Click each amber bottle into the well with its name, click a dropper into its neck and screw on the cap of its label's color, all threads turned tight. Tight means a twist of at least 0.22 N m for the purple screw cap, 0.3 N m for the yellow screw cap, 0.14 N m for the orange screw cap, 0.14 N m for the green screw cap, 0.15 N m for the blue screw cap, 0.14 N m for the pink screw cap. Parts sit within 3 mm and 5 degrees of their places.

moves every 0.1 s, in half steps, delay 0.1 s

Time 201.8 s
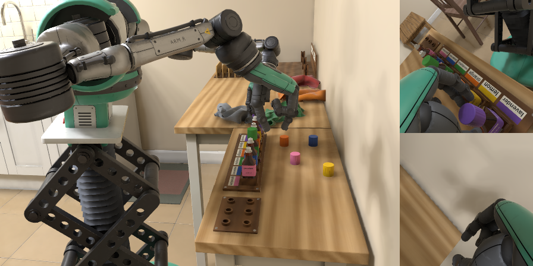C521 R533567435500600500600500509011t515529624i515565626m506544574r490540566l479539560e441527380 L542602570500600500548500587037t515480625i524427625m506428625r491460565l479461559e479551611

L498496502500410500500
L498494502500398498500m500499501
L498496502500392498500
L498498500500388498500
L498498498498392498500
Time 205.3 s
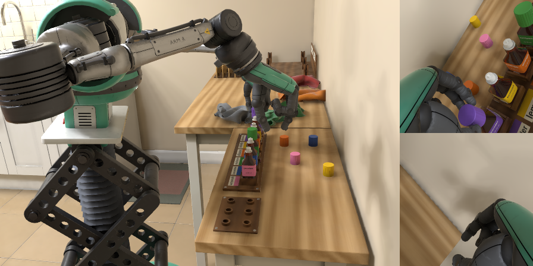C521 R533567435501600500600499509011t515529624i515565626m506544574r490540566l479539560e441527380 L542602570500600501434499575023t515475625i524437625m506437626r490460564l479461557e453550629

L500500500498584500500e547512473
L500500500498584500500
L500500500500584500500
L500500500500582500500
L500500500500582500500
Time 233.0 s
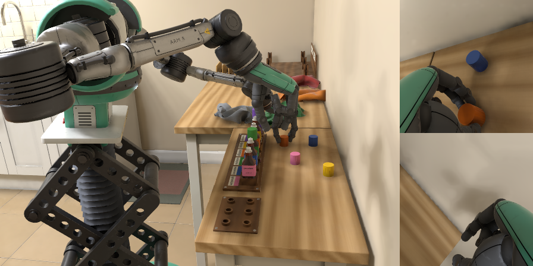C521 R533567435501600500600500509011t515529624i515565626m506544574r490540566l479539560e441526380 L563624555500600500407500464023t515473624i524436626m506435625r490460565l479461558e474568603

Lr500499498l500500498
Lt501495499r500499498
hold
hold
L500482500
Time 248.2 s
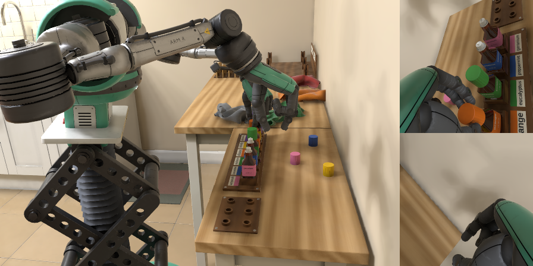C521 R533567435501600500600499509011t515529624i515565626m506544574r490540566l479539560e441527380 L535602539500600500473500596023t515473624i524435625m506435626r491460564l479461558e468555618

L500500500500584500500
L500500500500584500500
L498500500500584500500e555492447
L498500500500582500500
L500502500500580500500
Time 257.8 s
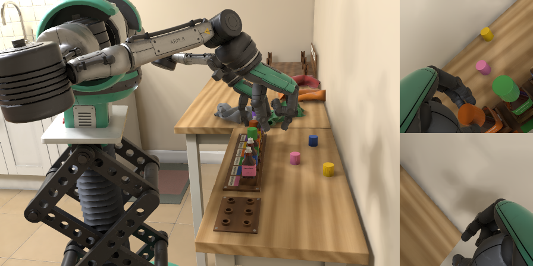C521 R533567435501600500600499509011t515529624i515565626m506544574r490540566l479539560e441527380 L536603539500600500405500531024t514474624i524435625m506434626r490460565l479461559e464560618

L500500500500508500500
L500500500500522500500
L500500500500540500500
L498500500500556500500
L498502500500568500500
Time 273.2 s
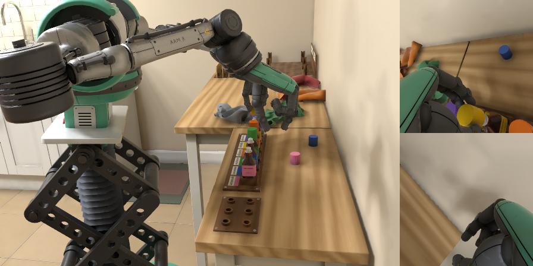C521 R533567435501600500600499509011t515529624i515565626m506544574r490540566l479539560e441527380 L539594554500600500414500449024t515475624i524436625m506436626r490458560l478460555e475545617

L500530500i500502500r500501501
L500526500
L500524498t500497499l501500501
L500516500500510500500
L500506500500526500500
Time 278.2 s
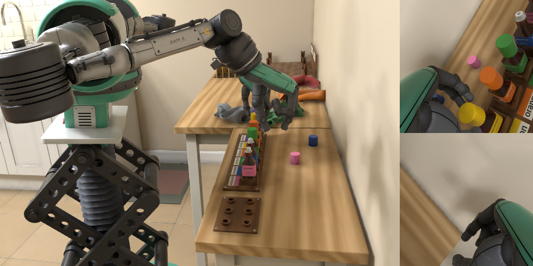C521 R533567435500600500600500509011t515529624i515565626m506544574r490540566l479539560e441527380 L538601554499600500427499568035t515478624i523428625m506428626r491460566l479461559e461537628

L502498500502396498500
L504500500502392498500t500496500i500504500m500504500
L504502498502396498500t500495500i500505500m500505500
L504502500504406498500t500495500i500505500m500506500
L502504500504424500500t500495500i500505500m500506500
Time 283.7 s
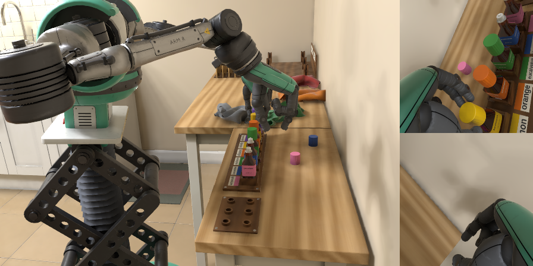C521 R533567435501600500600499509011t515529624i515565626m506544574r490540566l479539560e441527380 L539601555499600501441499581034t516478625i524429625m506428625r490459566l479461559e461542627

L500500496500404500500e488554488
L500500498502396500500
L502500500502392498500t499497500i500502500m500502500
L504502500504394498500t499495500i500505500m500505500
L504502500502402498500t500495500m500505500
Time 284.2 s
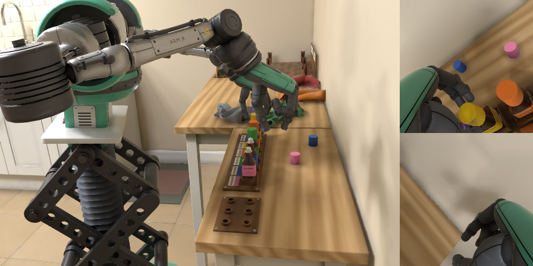C521 R533567435501600500600499509011t515529624i515565626m506544574r490540566l479539560e441527380 L538601554499600499400499509034t515477625i524429625m506428625r490459566l479461559e461551624

L502502500502420500500t500495500i500505500m500505500
L500504500504440500500t500499500i500505500m500505500
L500502500504466500500i500505500m500505500
Lt501498500i500501500m500501500
Lt502495499m500501499r500500499l500500499
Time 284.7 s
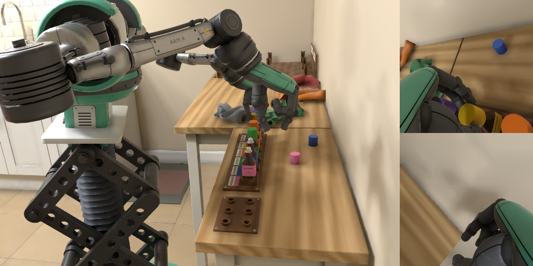C521 R533567435501600500600499509011t515529624i515565626m506544574r490540566l479539560e441527380 L539602554501600500413500450024t514474625i524436626m506435626r490459566l479461559e469560614

L500502500500502502500r500500498
Ll500500498
L500500500500504500500e502492504
L500500500500516500500
L500502500500534500500
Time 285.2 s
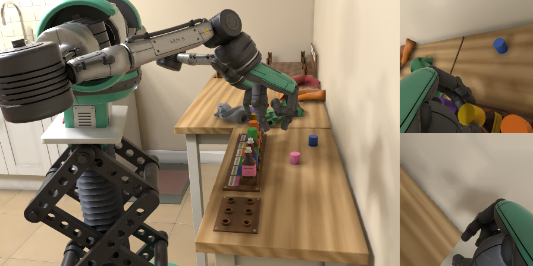C521 R533567435501600500600499509011t515529624i515565626m506544574r490540566l479539560e441527380 L539602554500600500413500450023t514473625i524435626m506435625r490459564l478461558e470560614

L500502500500556500500
L500502500500570500500
L500500500498578500500
L500500500498582500500t498497499r500500499
L500500500498584500500
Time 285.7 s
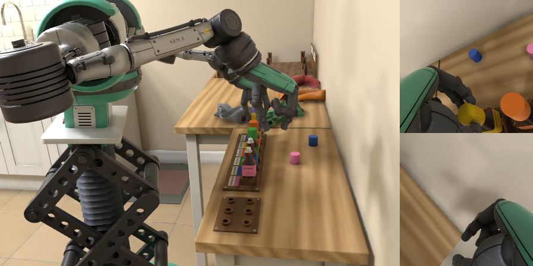C521 R533567435501600500600499509011t515529624i515565626m506544574r490540566l479539560e441527380 L539602554500600501400500495023t516473625i524435626m506435625r490459564l478461558e463554622

L500500500498584500500
L500500500498582500500e490470516
L500500500498582500500
L500500500498582500500
L500502500498584500500
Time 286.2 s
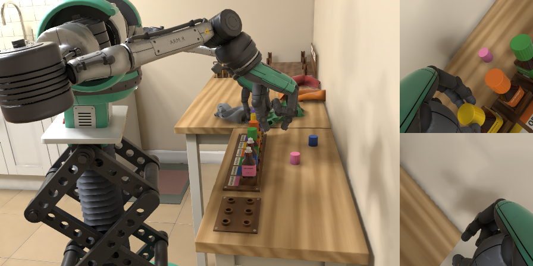C521 R533567435501600500600499509011t515529624i515565626m506544574r490540566l479539560e441527380 L539602554500600501421499562023t515473624i524435626m506435625r490460563l478461557e459547627

L500500500498584500500
L500500500498584502500
L500500500498584502500
L500500500500584502500
L500500498500584500500
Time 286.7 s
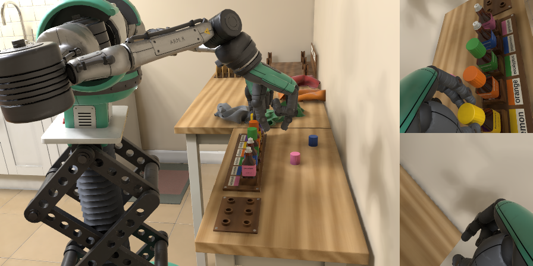C521 R533567435501600500600499509011t515529624i515565626m506544574r490540566l479539560e441527380 L539602554500600500481500598023t515473624i524435626m506435625r490460563l478461557e466549622

L500500498500584500500
L500500500500582500500e559496449
L500500500500578500500
L500500500500568500500
L500500500502554500500m500501500
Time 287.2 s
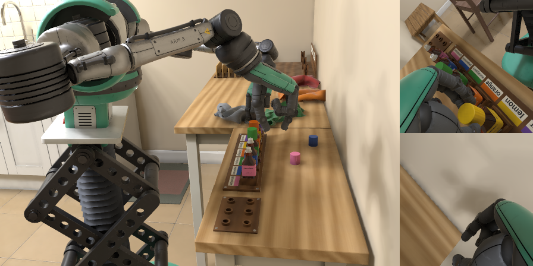C521 R533567435501600500600500509011t515529624i515565626m506544574r490540566l479539560e441527380 L539602554500600499550500587023t515473624i524435626m506435625r490460563l478461557e480550610

L500500500502534500500t500499500m500501500
Lt500501500i500499500m500499500
Li500498500
L498500500502502500500t499502500i500498500m500497500
Lt499503500i500497500m500497500
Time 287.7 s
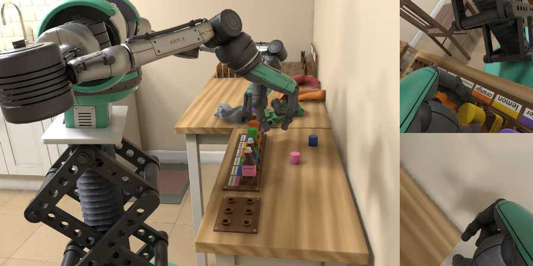C521 R533567435501600500600499509011t515529624i515565626m506544574r490540566l479539560e441527380 L539602554500600500570500571025t515474624i524434626m506434625r490460563l478461557e485549605

Lt500505500i500494500m500494500
L500500500i500494500m500495500r500500501l500500501
Lr500500502l500500502
Lt500501500
L500498500500490500500t500499500i499501500r500500502
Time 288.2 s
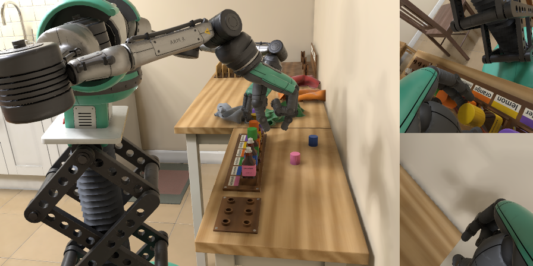C521 R533567435501600500600500509011t515529624i515565626m506544574r490540566l479539560e441527380 L539602554500600500571500570037t515479624i524427626m506428625r490460564l478461558e485549605

L500498500500474500500m500501500
L500496502500450500500
L500496504500428500500e453500553
L500496504500410500500
L500496502500398500500
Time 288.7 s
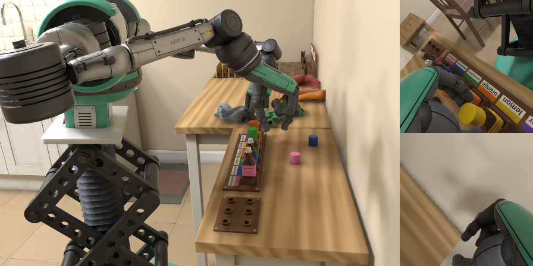C521 R533567435500600500600500509011t515529624i515565626m506544574r490540566l479539560e441527380 L539602554500600501547499588035t515478624i523428626m506428625r490460566l478461559e480550611

L498496502500392498500
L498496500500388498500
L498498500498390498500e437476547
L498498498498396498500
L498500498500402498500e460504519
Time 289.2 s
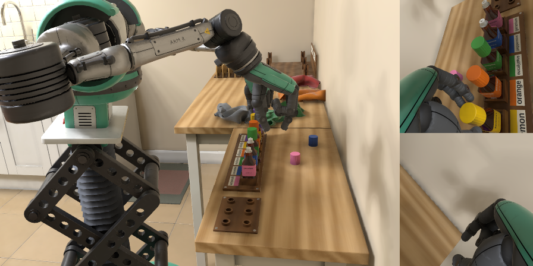C521 R533567435500600500600500509011t515529624i515565626m506544574r490540566l479539560e441527380 L539601555499600501458499591035t515478624i523428626m506428625r490460566l478461559e463547625

L498500496500400498500e468544499
L500500498500396498500e482560484
L502500500502392498500
L504500500502390498500t500498500i500504500m500503500
L504502498502394500500t500495500i500506500m500505500
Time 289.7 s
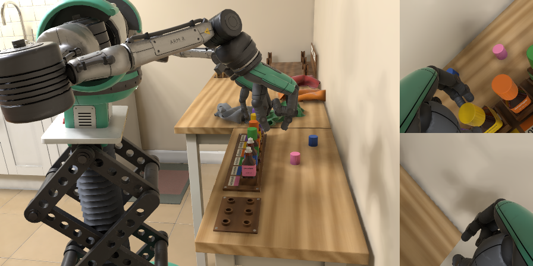C521 R533567435501600500600499509011t515529624i515565626m506544574r490540566l479539560e441527380 L538602555499600499403500526035t515478624i523428626m506428625r490460566l478461559e457555624

L504502498502402500500i500506500m500505500
L502502500504422500500t500496500i500506500m500505500
L500502502504442500500t500496500i500506500m500505500
L500502502504468500500t500501500i500506500m500506500
Lt501498499i500502499m500501499
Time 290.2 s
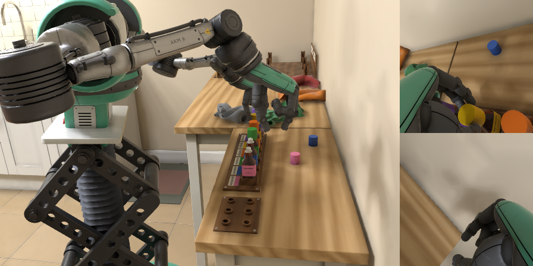C521 R533567435500600500600500509011t515529624i515565626m506544574r490540566l479539560e441527380 L539602554500600499411500454024t515474625i524436626m506435626r490460566l478461559e466566612

Lr500500499l501500499
L498502500500502502500t501496499r500500498
Lt501497500l501500498
L500500500500504500500
L500500500500518500500e492486516
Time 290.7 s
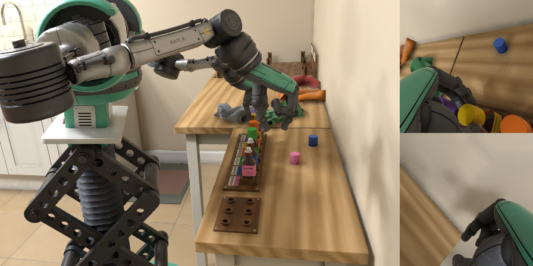C521 R533567435501600500600499509011t515529624i515565626m506544574r490540566l479539560e441527380 L539602554500600500414500449024t515474624i524436625m506435625r490460565l479461558e467567611

L500500500500536500500
L500500500500558500500
L498502500500572500500
L498502500498580500500
L500502500498582500500
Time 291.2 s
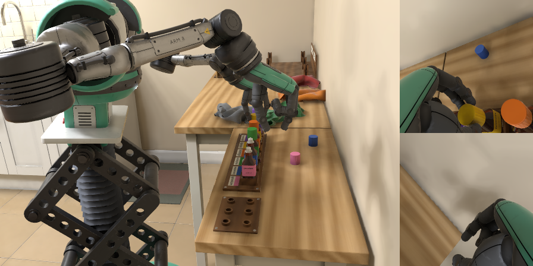C521 R533567435501600500600500509011t515529624i515565626m506544574r490540566l479539560e441526380 L539602554500600501401500483024t516474624i524436625m506435625r490460564l479461557e462562618

L500500500498582500500
L500500500498582500500
L500500502498584500500
L500500502498584500500
L500500500498584500500
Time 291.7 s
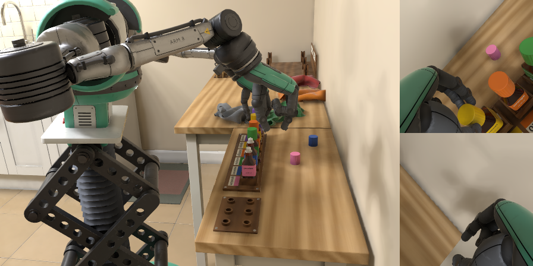C521 R533567435501600500600499509011t515529624i515565626m506544574r490540566l479539560e441527380 L539602554500600501414499551024t516474624i524436625m506435625r490460564l479461557e457554625

L500500500498582500500
L500500500498582500500
L500500500498584500500
L500500500498584502500
L500500500498584502500e557504461
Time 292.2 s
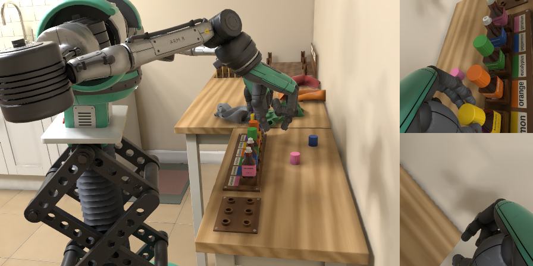C521 R533567435501600500600499509011t515529624i515565626m506544574r490540566l479539560e441527380 L539603554501600501469500595024t516474624i524435626m506435625r490460564l479461557e463553622

L500500500500584502500
L500500500500584500500
L500500500500582500500t498498499r500500499
L500500500500578500500
L500500500502566502500
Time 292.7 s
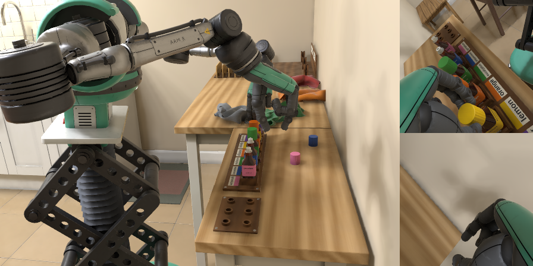C521 R533567435501600500600499509011t515529624i515565626m506544574r490540566l479539560e441527380 L539603554501600499539500592024t516474624i524435626m506435625r490460564l479461557e477554611

L500500500502552502500
L500500500502532500500t500499500i500501500
Lt500501500i500499500m500499500
L500500500502504500500i500498500m500498500
Lt500502500i500498500m500497500
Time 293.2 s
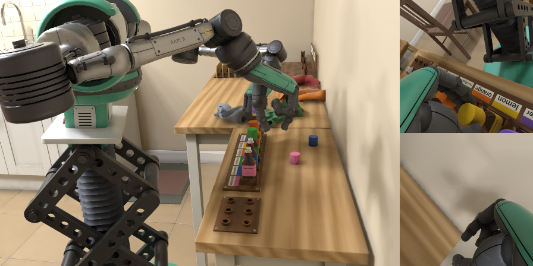C521 R533567435501600500600499509011t515529624i515565626m506544574r490540566l479539560e441527380 L539603554500600500570500571024t516474624i524435626m506435625r490460563l479461557e484553604

Lt500503500i500497500m500497500
L500498500t500505500i500494500m500494500r500500501
Lt499503500i500494500r500500502l500500501
Ll500500502
hold
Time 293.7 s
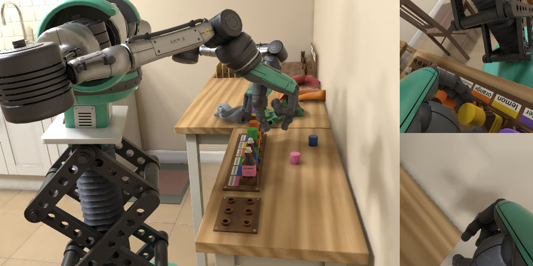C521 R533567435500600500600500509011t515529624i515565626m506544574r490540566l479539560e441527380 L539603554500600500571500571035t516479624i524429626m506428625r490460564l479461557e484553603

L500500502500490500500t500499500i500501500m500501500r500500501
L500498502500474500500t500499500m500501500
L498496502500452500500e471502537
L498496502500432500500
L498496504500414500500
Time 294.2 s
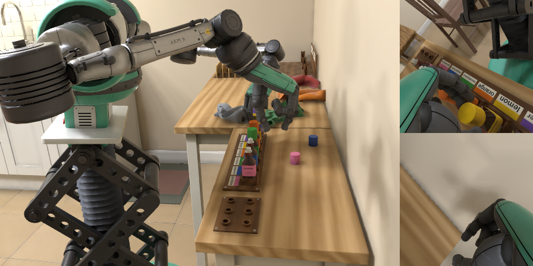C521 R533567435500600500600500509011t515529624i515565626m506544574r490540566l479539560e441527380 L539602554500600500558500582035t515478624i524428626m506428625r490460566l479461559e481554607

L500496502498400500500
L500496502498394500500e423492566
L498498500500392498500
L498500500500394498500
L498500498500396498500
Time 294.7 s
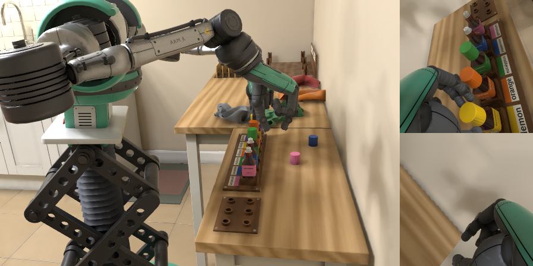C521 R533567435500600500600500509011t515529624i515565626m506544574r490540566l479539560e441527380 L539602555499600501479499598035t515478624i524428626m506428625r490460566l479461559e465553621

L498500498500398500500e456504519
L498498496500398500500
L500500498500396498500
L500502500502394498500
L502502500502394498500t500496500i500506500m500504500
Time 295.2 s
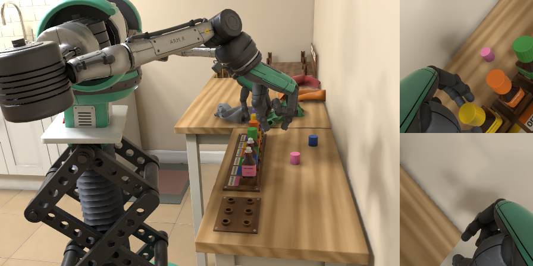C521 R533567435500600500600500509011t515529624i515565626m506544574r490540566l479539560e441526380 L538602555499600500411499545035t515478624i524428626m506428625r490460566l479461559e456554625

L504502498502400498500
L504502498502414500500t500496500i500506499m500504500
L502504500502432500500t500497500i500506499m500504500
L500502502504452500500t499497500i500506500m500504500
Lt500501500i500499500m500504500
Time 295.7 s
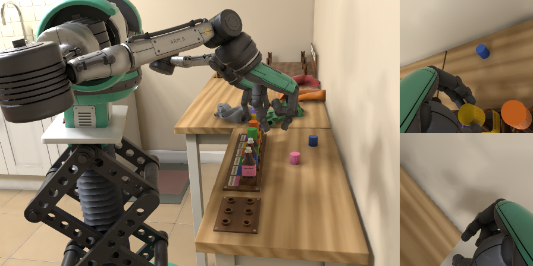C521 R533567435500600500600500509011t515529624i515565626m506544574r490540566l479539560e441526380 L539602554500600498405500469025t515475624i524435625m506433625r490460566l479461559e463564616

Lm500505500
Lt501497499i499503499m500501499
Lt500497500r500500499l500500499
Lr500500498
L500500500500508500500m500501500l500500498
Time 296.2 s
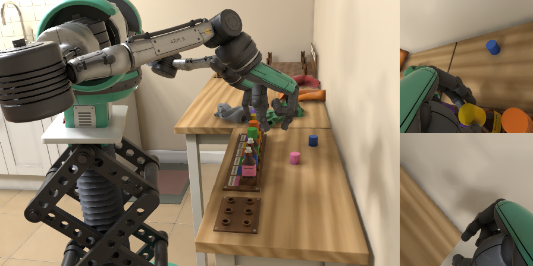C521 R533567435501600500600500509011t515529624i515565626m506544574r490540566l479539560e441526380 L539603555500600500409500460024t515474624i524436625m506435625r490460565l479461559e465566613

L500500500500522500500
L498502500500538500500r500499499
L498502500498554500500
L498500500498566500500
L498500500498572500500
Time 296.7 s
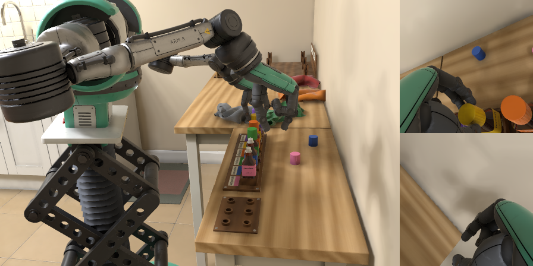C521 R533567435500600500600500509011t515529624i515565626m506544574r490540566l479539560e441526380 L539603555500600500401500488024t515474625i524436626m506435625r490459563l478461557e461563617

L498500500500574500500
L498502500498576500500
L498502500498576500500
L498502500498576500500
L500500500498576500500
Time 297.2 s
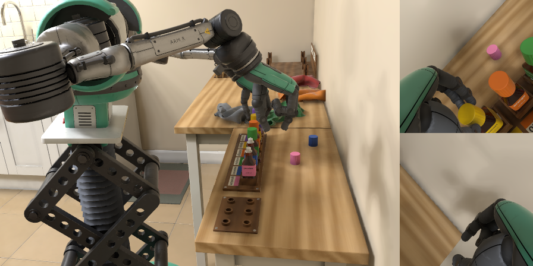C521 R533567435501600500600499509011t515529624i515565626m506544574r490540566l479539560e441526380 L539603554500600500413500549024t515474625i524436626m506435625r490459563l478461557e456555625

L498502500498574500500
L498500500498568500500
L498500500500556500500
L500500500500546500500e524498489
L498500500500542500500
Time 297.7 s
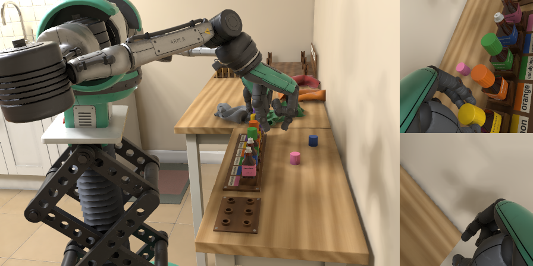C521 R533567435500600500600500509011t515529624i515565626m506544574r490540566l479539560e441527380 L539603554500600500453500588024t515474625i524436626m506435625r490459563l478461557e460554624

L498500502500538500500
L498500502500534502500
L500500500500528502500
L500500500500516500500
hold
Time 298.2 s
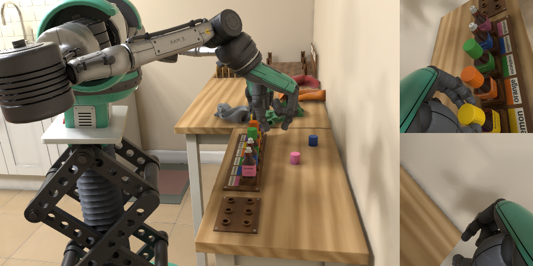C521 R533567435501600500600499509011t515529624i515565626m506544574r490540566l479539560e441527380 L539603554500600500481500598024t516474625i524436626m506435625r490459563l478461557e465554621

L500500502
hold
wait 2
L500500502500508500500t499495498i499504499m500502499
L500502502500516500500t500485496i499508498m500506498r500500499l501499499
L500502502500520500500t501475492i498514496m500511496r500500497l501499498
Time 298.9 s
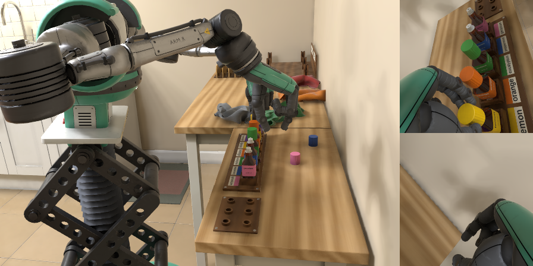C521 R533567435501600500600499509011t515529624i515565626m506544574r490540566l479539560e441527380 L539603554500600500485500599023t516474624i524436626m506435625r490459563l478461557e465554620

L500502500500520500500t502468488i497518494m499515494
L498502500500520500500t501468487i497519493m499515493r500500497l500500498
L498504500500520500500t501468487i497519493r500500497l500500498
L500504500500520500500l500500498
L500504500500520502500m501514494r500499497l500499498
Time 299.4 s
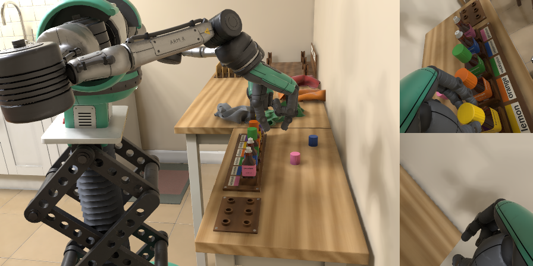C521 R533567435501600500600499509011t515529624i515565626m506544574r490540566l479539560e441527380 L539603554500600500501500600019t517471624i524437626m505437624r490459559l479460554e468555618

hold
L498504500
L496504500500502500500t498468487r499499499l500499499
hold
hold
L498504500502508500500
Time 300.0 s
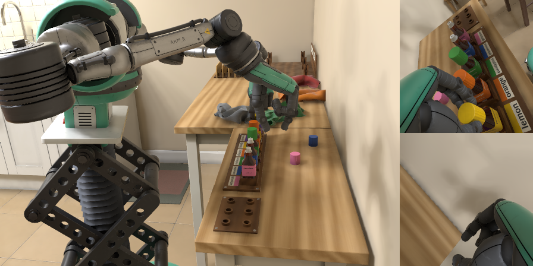C521 R533567435500600500600500509011t515529624i515565626m506544574r490540566l479539560e441527380 L539603554500600499508501600019t518472624i525437626m506437625r490458557l478458552e470555616

L498504500500516500500
L498504500500520500500t497468487r500499499l500500499
L500504500500522502500
L500504500502522502500
L500504500500522500500t495468487i496520493m500513495
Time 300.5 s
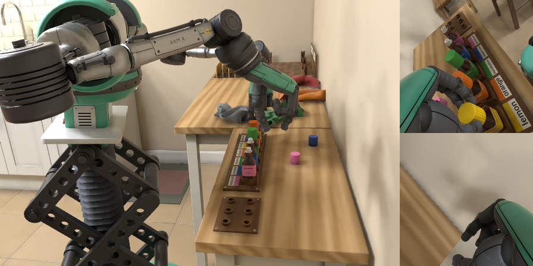C521 R533567435501600500600499509011t515529624i515565626m506544574r490540566l479539560e441527380 L539603554500600499519501598019t519472624i525437626m506437625r490457556l478458551e473556614

L498504500500522500500
L498504502500520500500
L498504500502514500500
Lt492468487i497521492
hold
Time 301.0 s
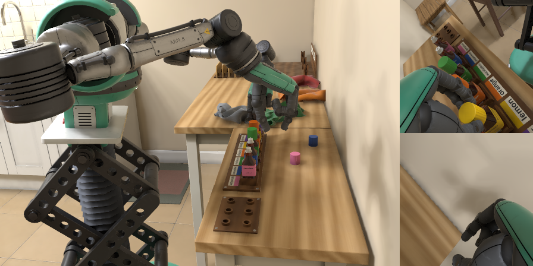C521 R533567435501600500600499509011t515529624i515565626m506544574r490540566l479539560e441527380 L539603554500600499534500594019t520472624i524436626m506438625r490457556l478458551e476556611

L498504502500502502500
hold
Lt491468486i497520492m500512495
L498506502500506500500
L500504502500514500500
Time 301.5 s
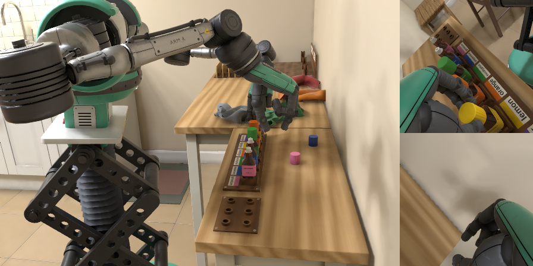C521 R533567435501600500600499509011t515529624i515565626m506544574r490540566l479539560e441527380 L539603554500600499534501594019t520472624i525436626m506438625r490457556l478458551e476556611

L500504500502520500500t490468486m500511495
L500504500502522500500
L500504500502522500500
L500504500500524500500t488468486
L500504500500524500500
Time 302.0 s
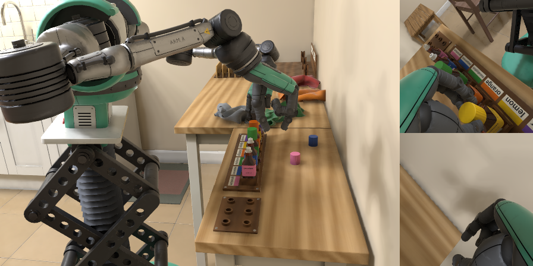C521 R533567435501600500600499509011t515529624i515565626m506544574r490540566l479539560e441527380 L539603554500600499546500589019t520471624i526437626m506438625r490457556l478458551e479555608

L500504500502524500500
L500504500502518502500
L500504500502512502500
hold
L500504500
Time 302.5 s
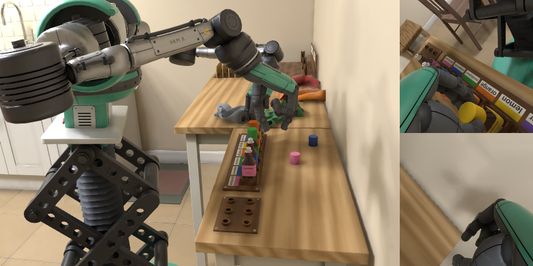C521 R533567435501600500600499509011t515529624i515565626m506544574r490540566l479539560e441527380 L539603554500600499558501582019t520471624i526437626m506438625r490457556l478458551e481555605

hold
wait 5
L500504500500500500500e500494504
L500502500500496500500t487475490i496515494m501507497
L500502502502494500500t488483494i497512496m501504498
L498502500502494500500t490488496i497510497m501503499
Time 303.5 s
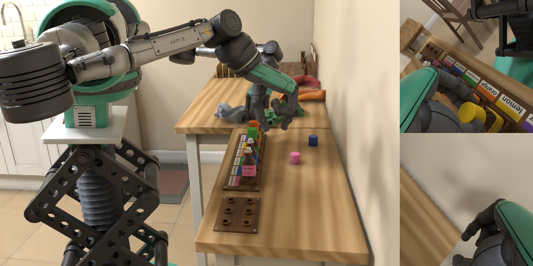C521 R533567435501600500600499509011t515529624i515565626m506544574r490540566l479539560e441527380 L539603554500600499556501583019t520471624i525436626m506437625r490457556l478458551e481554606

L500500500500496500500t491491498i498509498m501502500
L500500500t492494498i498507498
L500500500500508500500t493494499m500501500l501500501
L500500500500518500500t494496499i499506499r500501501
L500500500500524500500t494496499m500500499r500501503l501501502
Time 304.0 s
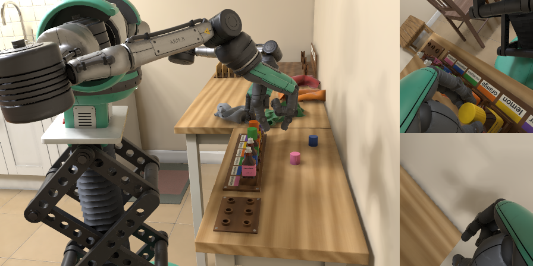C521 R533567435501600500600499509011t515529624i515565626m506544574r490540566l479539560e441527380 L539603554500600500555500583021t519473624i525436626m506437625r490457556l478458551e481554607

L500500500500524500500t496497499i499504499r500501502
L500500500502516500500t499498500i499502499m501500500r500500499l499500500
Lt503500500i500500499m500500501l500499499
L500500502500502500500t502501500i500499500m500499501
Lt501502500i500498500m500498500r500499499
